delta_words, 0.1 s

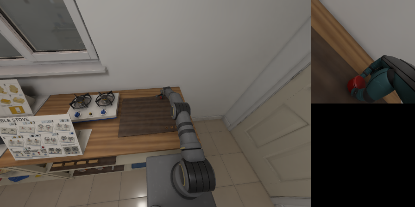R 62 720 721, -1 100 7, -10 -7 99, 14, tips 13 20 104, 13 58 105, 5 37 55. Base. Head -6 49. Camera 754, 0 75 66, 100 0 0

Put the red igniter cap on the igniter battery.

R up 11 close 14t500511498i501489497m500501498 B500500500
